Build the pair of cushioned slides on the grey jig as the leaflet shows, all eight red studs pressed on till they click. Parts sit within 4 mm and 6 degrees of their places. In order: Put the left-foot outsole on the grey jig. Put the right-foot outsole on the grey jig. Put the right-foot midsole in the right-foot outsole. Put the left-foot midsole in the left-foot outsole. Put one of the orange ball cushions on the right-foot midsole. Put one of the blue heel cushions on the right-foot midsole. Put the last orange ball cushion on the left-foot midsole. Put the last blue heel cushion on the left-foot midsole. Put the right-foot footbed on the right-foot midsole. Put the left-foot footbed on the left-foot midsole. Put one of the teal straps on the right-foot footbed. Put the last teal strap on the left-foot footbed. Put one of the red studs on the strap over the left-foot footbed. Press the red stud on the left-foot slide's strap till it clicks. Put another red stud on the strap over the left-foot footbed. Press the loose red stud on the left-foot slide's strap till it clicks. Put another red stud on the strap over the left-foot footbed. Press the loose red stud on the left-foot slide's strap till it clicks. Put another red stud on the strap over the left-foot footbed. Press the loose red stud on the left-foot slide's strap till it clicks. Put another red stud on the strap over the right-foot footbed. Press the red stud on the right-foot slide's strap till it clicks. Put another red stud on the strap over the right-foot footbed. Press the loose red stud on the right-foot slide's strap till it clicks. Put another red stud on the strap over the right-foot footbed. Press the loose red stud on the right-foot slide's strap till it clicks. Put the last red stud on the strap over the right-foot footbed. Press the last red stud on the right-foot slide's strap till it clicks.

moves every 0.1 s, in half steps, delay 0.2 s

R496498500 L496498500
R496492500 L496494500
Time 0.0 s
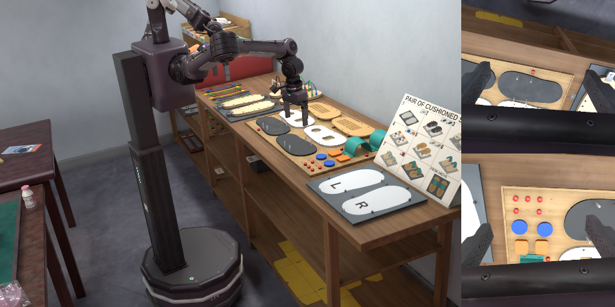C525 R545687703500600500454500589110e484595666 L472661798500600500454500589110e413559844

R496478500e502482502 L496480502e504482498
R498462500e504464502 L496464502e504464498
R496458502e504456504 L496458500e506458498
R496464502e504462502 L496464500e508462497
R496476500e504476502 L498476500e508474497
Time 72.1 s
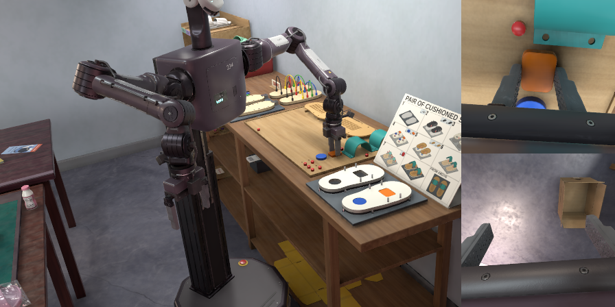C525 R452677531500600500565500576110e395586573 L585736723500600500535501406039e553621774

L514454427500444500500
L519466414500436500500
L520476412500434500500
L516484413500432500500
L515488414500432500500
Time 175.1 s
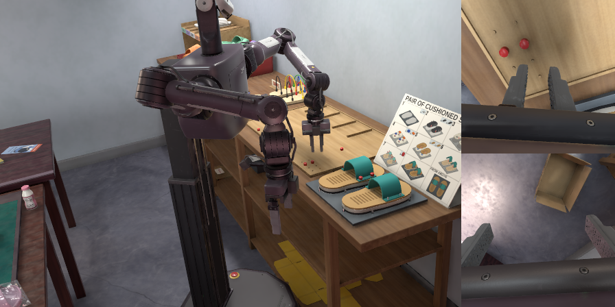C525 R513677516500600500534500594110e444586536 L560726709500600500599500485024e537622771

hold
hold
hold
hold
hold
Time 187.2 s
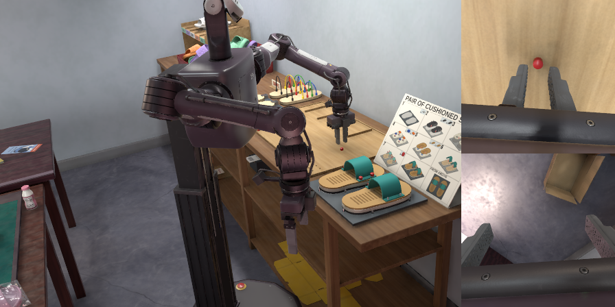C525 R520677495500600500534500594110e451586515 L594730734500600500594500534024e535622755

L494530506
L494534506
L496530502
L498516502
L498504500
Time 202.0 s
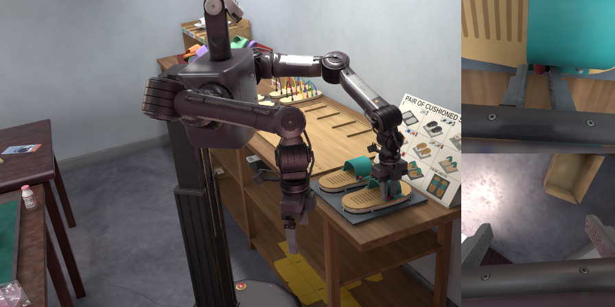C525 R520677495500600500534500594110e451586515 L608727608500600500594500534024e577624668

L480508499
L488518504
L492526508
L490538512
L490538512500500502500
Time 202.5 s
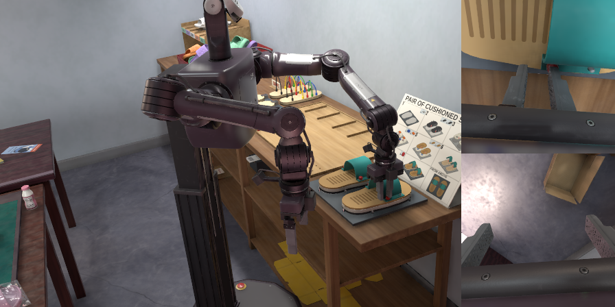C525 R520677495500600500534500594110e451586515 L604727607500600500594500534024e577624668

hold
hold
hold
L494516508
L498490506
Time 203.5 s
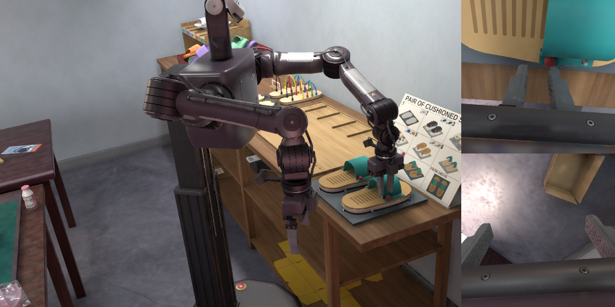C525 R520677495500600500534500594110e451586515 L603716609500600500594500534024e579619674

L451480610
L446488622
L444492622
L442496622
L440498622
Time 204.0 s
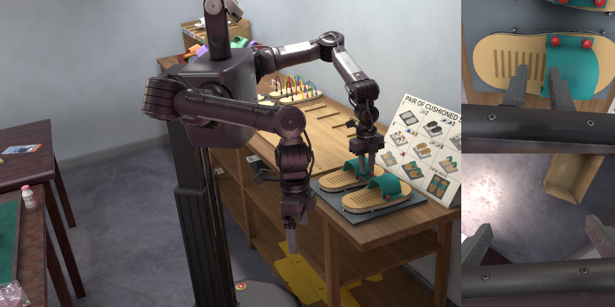C525 R520677495500600500534500594110e451586515 L592711634500600500594500534024e577613705

L442500622e445498612
L442502622
L442504622
L444504624
L444504624
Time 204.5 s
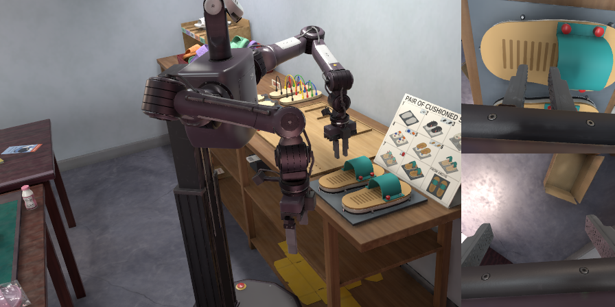C525 R520677495500600500534500594110e451587515 L576710667500600500594500534024e559615738

L442506622
L442508620
L442510620e337514549
Re504496500 L442510622e343476527
L442508626e356446507
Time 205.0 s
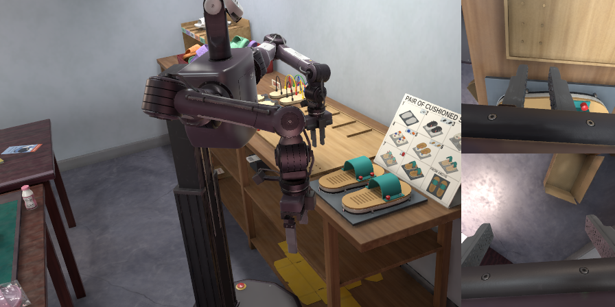C525 R520677495500600500534500594110e451586515 L561712700500600499594500534024e517624761

L444506624e368446490
L444508622e383462478
L444510622e395474471
L444510620
L442512620
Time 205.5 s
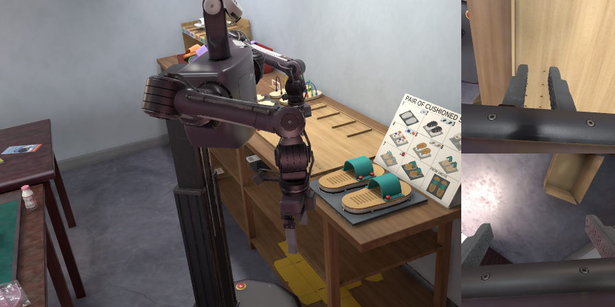C525 R520677495500600500534500594110e452586515 L545715734500600500594500534024e481612757

L442512620
L444514618e482470487
L444514618e516448495
L444516620e538442503
L444516620e534474507
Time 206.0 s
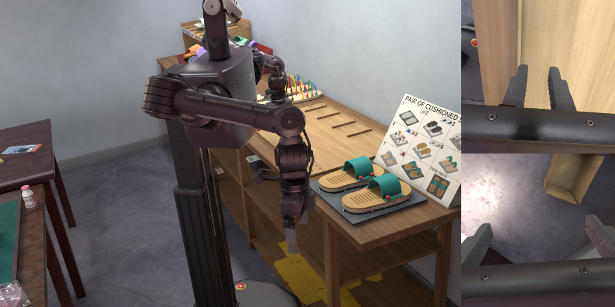C525 R520677495500600500534500594110e452586515 L529718767500600500594500534024e473602753

L444516620
L444518618
L446522614
L451526604e527546519
L464528573e518550515
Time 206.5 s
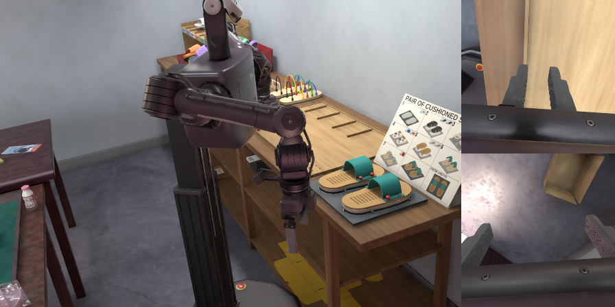C525 R520677495500600500534500594110e452586515 L514723800500600499594500534024e483603756

L479528541e514536510
L491518516
hold
hold
hold
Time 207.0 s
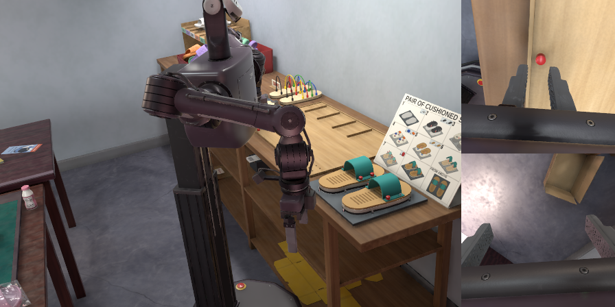C525 R520677495500600500534500594110e452586515 L508730815500600500594500534024e487611759

hold
hold
L500516502
L502530504
L504534504502500500500
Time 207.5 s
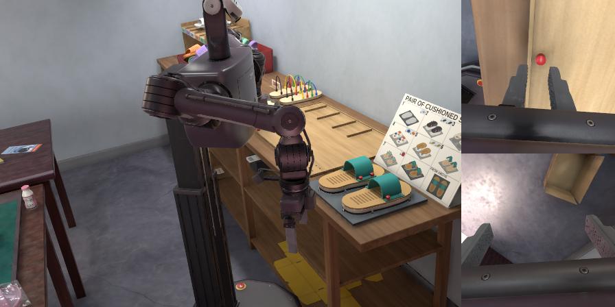C525 R520677495500600500534500594110e452586515 L508731815500600500594500534024e487612759

L502530502
L498516498
hold
hold
L498498500500500498484
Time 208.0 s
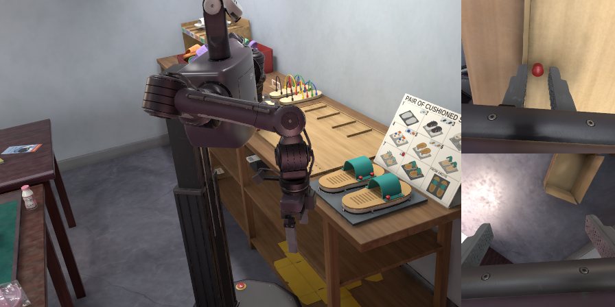C525 R520677495500600500534500594110e452586515 L508737815500600501594500534024e489617760

hold
hold
hold
hold
hold
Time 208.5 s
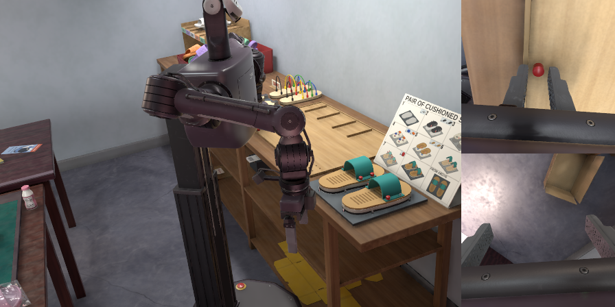C525 R520677495500600500534500594110e452586515 L508737815500600501594499534014e489617760

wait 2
L502470492
L509440480
L526430447
L545432413
L557442394
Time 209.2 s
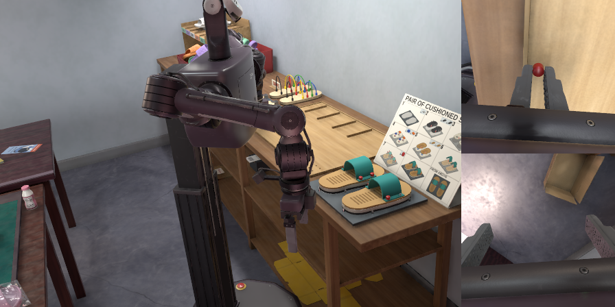C525 R520677495500600500534500594110e452586515 L510729812500600501594499534013e484607758

L560454386e467466479
L562464384e476480485
L564470384e492488492
L564476382e500496498
L564478382e512506506
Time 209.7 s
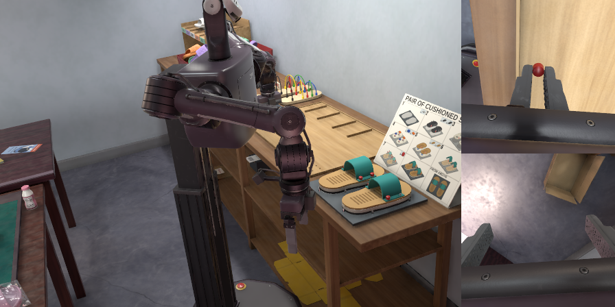C525 R520677495500600500534500594110e452586515 L527715782500600501594499534013e477597753

L564480382e526512513
L564482382498500500500e539516519
L564484382e555524524
L564484382e573532526
L564486384e591538525
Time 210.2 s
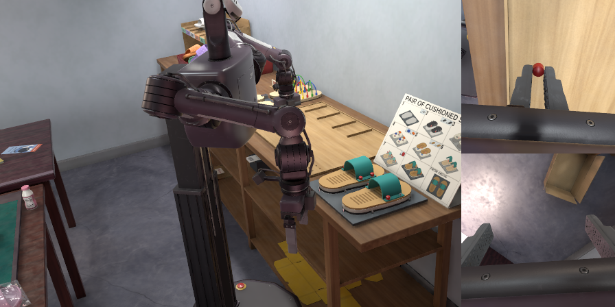C525 R520677495500600500534500594110e452586515 L545710749500600501594500534013e485601757

L562490382e609544521
L564490382e622550512
L564490382
L564492382
L562494386
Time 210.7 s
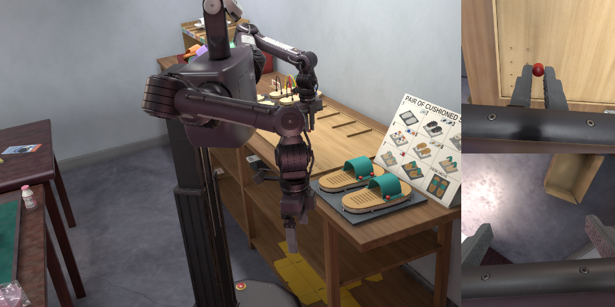C525 R520677495500600500534500594110e452586515 L563706716500600501594500534013e515613761

L547496410
L530496439
L521498455e555512472
L521498459e553502470
L523498455e555498468
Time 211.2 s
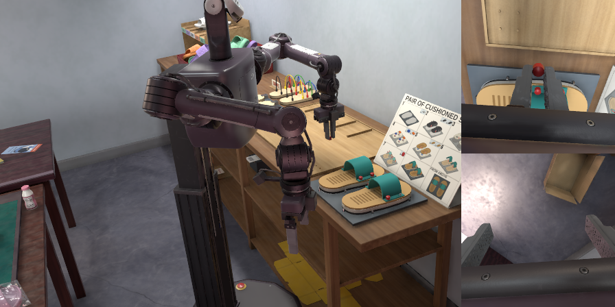C525 R520677495500600500534500594110e451586515 L577705692500600501594500534013e541623752

L536500433e574496448
L555498402e599482419
Re504496500 L562500382e605464393
L564502380e592452379
L562504380498500500500e576446368
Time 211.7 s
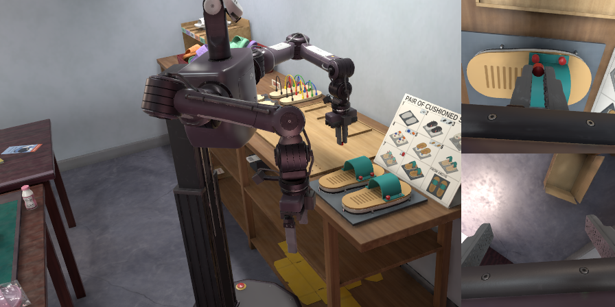C525 R520677495500600500534500594110e451586515 L588705672500600501594500534013e563618734

L564504382e560456362
L564506384e546488364
L562512384e532508367
L560522384
L560530386
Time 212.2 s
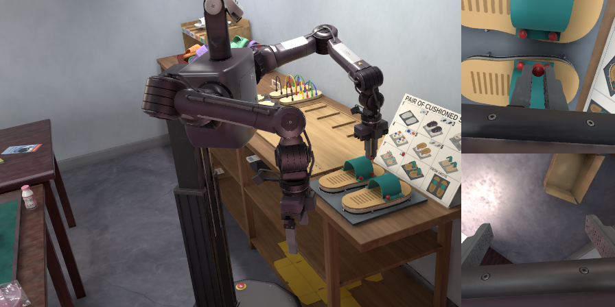C525 R520677495500600500534500594110e451586515 L606707639499600501594501534013e578610697

L549540406
L532552435
L515562468
L504566492
L498548504
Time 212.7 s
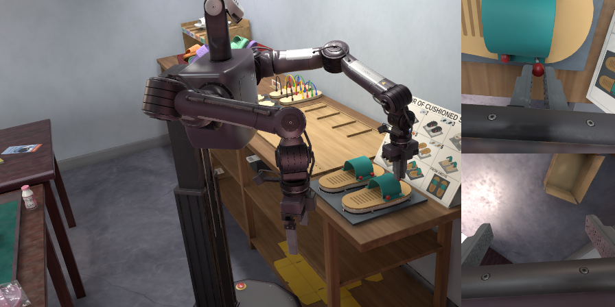C525 R520678494500600500534500594110e451586516 L620718613500600500594500534013e577621667

L496520506
hold
hold
hold
hold
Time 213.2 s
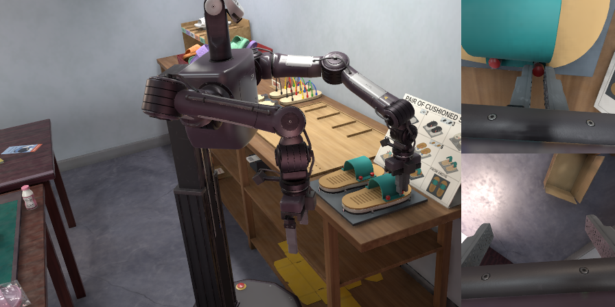C525 R520677495500600500534500594110e451586516 L621726613500600500594500534013e577626666

hold
L496498506
hold
hold
L496500506
L494502506
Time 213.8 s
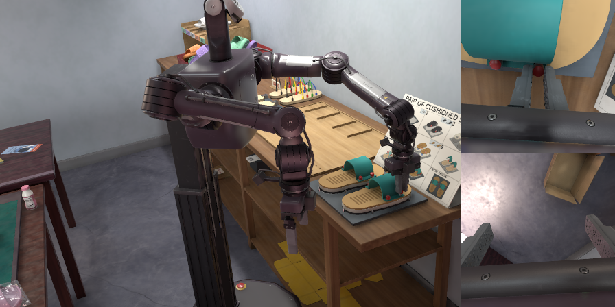C525 R520677495500600500534500594110e451586516 L620726613500600500594500534013e577625666

hold
L496502504
L498506504
L498510504
L498510504
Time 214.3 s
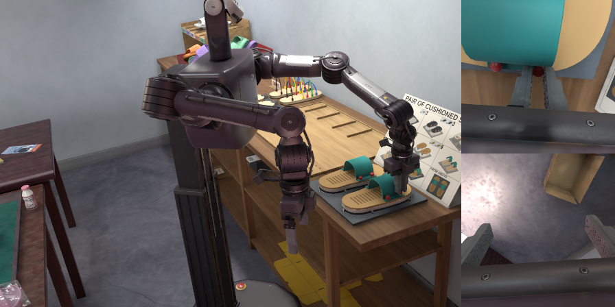C525 R520677495500600500534500594110e451586515 L620726614500600500594500534013e577626667

hold
hold
hold
L498502504500500500511
hold
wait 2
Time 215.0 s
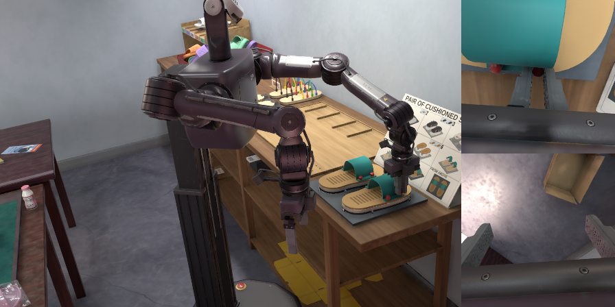C525 R520677495500600500534500594110e451586515 L620728613500600500594500534013e577627666

hold
hold
L498492504
L500484504
L508484506
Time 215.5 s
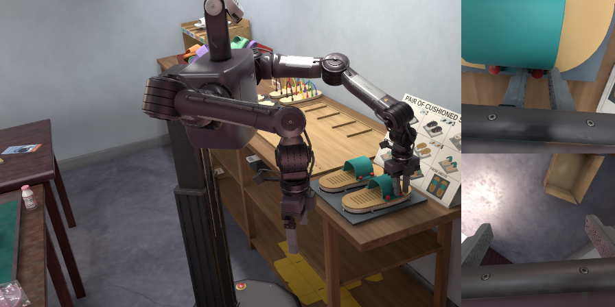C525 R520677495500600500534500594110e451586516 L620728614500600500594500534024e577627666

L520492507
L520502509
L506512508
L496520508
L490534510
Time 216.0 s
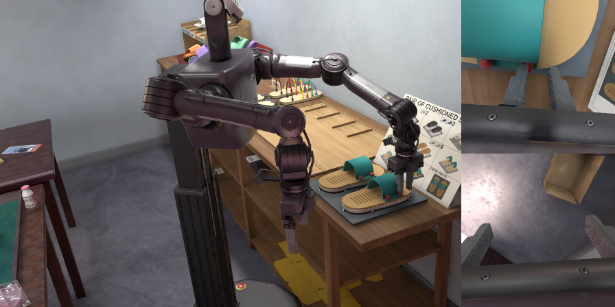C525 R520677495500600500534500594110e451586516 L624727615499600500594500534024e576627664

L490540512
hold
L490538510
hold
hold
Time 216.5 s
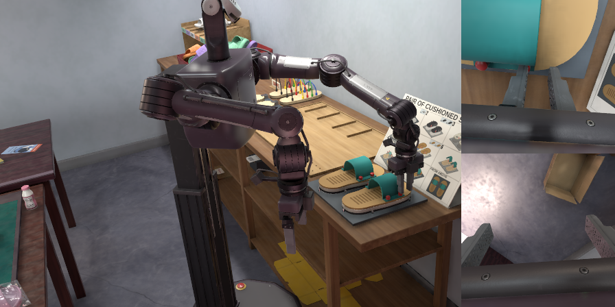C525 R519677495500600500534500594110e452586515 L624727615500600499594501534024e576628664

L492516506
L496492504
L496460504
L494426510502500498540
L483418539500500498540
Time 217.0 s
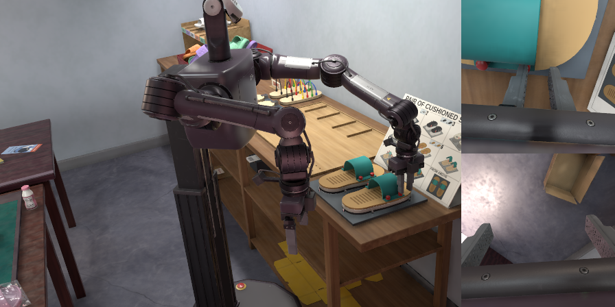C525 R521678494500600500534500594110e451586516 L624726615499600500594501534024e577626666

L470432571500500498540e515444592
L463450599500500500540e508452614
L460464617500500502540e498472622
L458474623500500502540e486482625
L456478623500500500540
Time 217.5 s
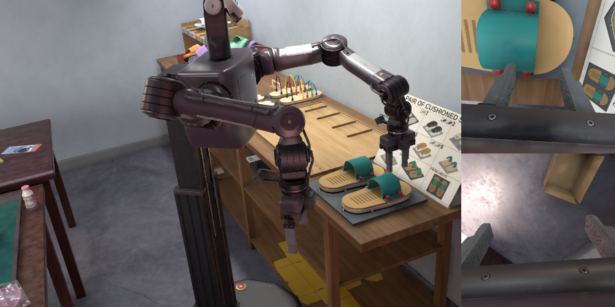C525 R520677495500600500534500594110e451586515 L617707635500600500594500534067e579612694

L452484626500500500529
L454486626
L454492628
L456496625
L456498627
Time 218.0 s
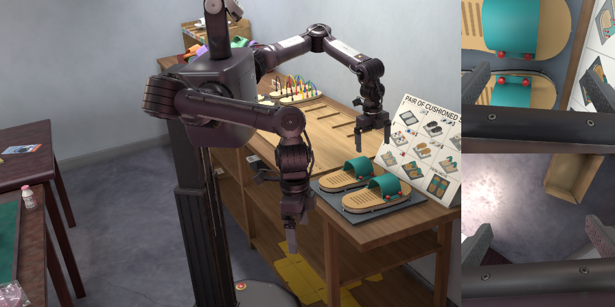C525 R520677495500600500534500594110e451586515 L606703666501600500594499534110e566611728

L456500625
L456504623
L458508617
L465512593
L476514565
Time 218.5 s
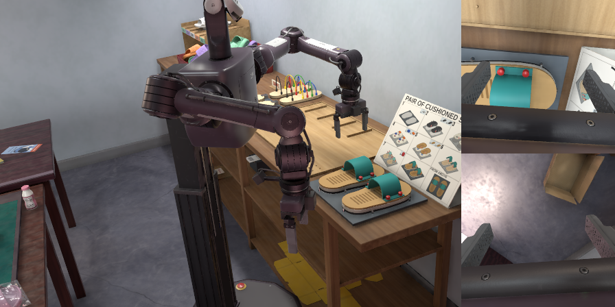C525 R520677495500600500534500594110e451586515 L593704703500600500594500534110e541618752

L489510532502500500500
L496504510
hold
hold
hold
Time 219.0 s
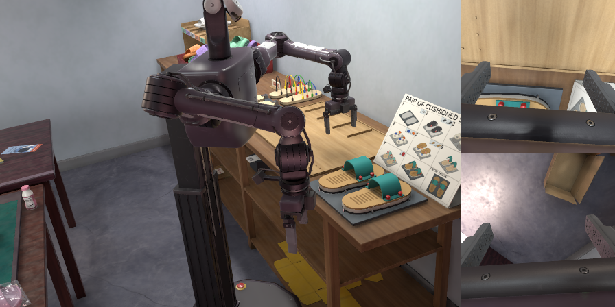C525 R520677495500600500534500594110e452586515 L590706712500600500594500534110e534621756

hold
L498498498
hold
hold
hold
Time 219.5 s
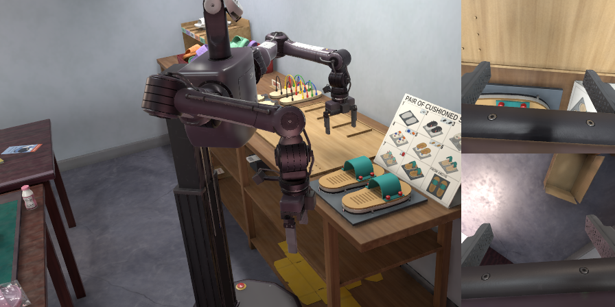C525 R520677495500600500534500594110e452586515 L590706712500600500594500534110e534620756

hold
hold
hold
hold
hold
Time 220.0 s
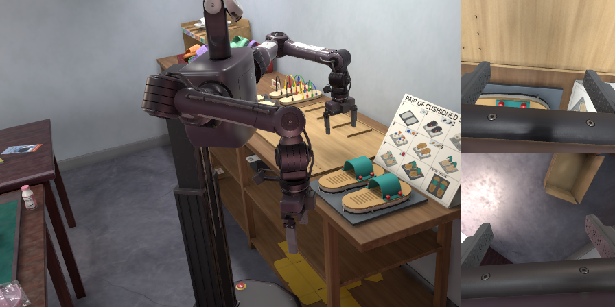C525 R520677495500600500534500594110e452586515 L590706712500600500594500534110e534620756

hold
hold
hold
hold
hold
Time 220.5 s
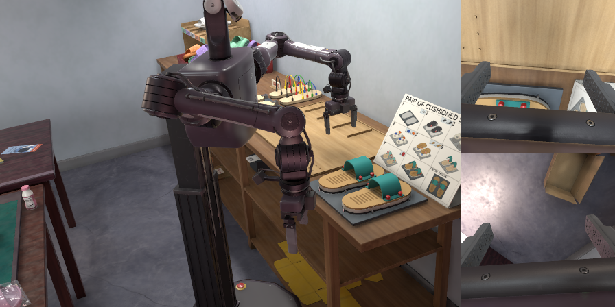C525 R520677495500600500534500594110e452586515 L590706712500600500594500534110e534620756

done
